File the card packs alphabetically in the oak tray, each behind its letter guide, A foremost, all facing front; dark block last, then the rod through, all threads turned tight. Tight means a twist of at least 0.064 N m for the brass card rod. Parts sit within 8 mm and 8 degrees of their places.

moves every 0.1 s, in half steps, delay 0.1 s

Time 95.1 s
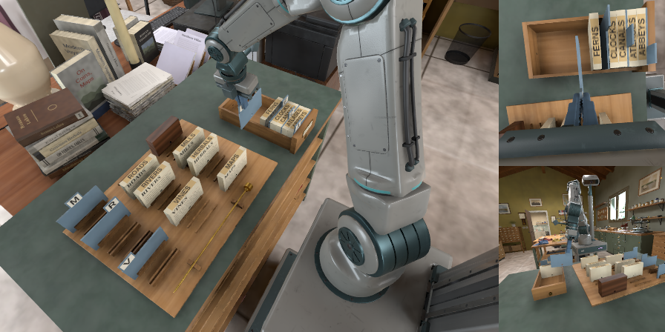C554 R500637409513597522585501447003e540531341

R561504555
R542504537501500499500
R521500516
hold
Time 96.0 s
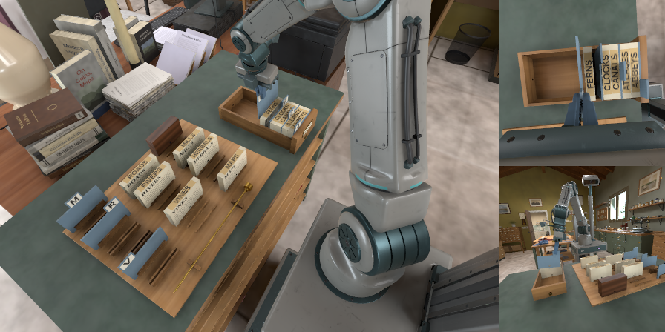C554 R512638420514596524585501447003e545532346

R495524494
R497526494
R500530500497500503500
R504534504491500505500
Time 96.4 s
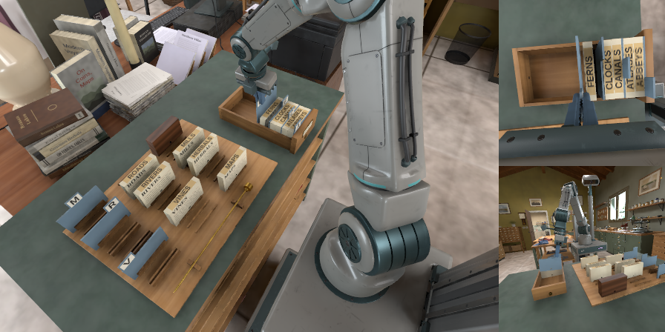C554 R511643419513596523585501447003e544534348

R507538507488500505500
R510540505488500505500
R511528498493500501500
R515514492496500498500
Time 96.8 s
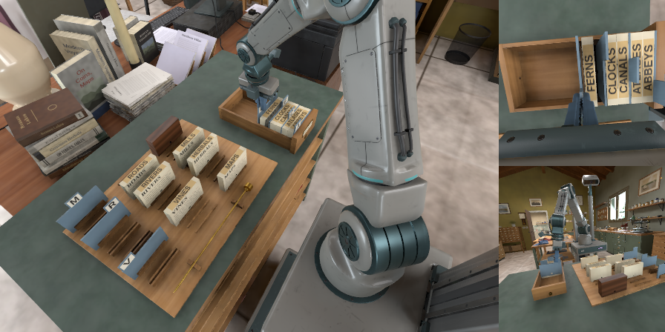C554 R513651420510598515585500447003e545538354

R515504489
R516502488
R515500492
R507500496503500503500
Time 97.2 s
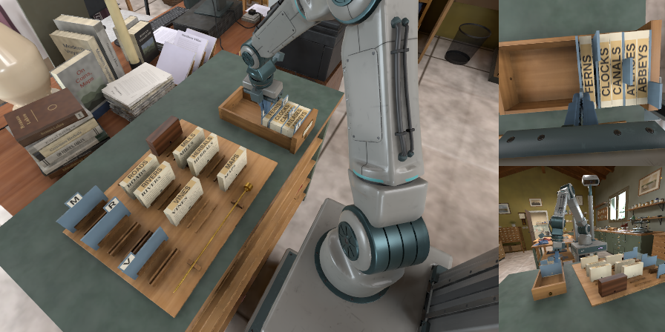C554 R516652418511598514585498447003e546538354

R503500497508500512500
R501500499512500519500
R501502499512500519500
R500506500509500513500
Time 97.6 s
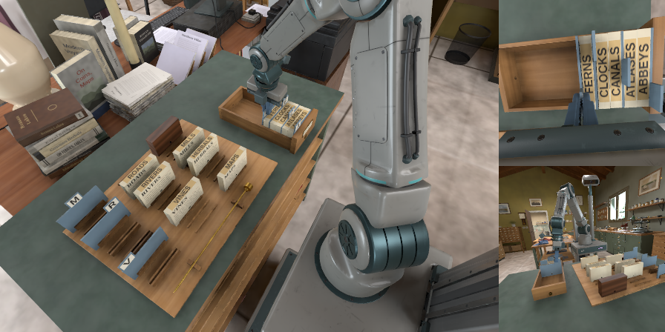C554 R516652418502598520584509447003e549536352

R500504500507500507500
hold
hold
hold
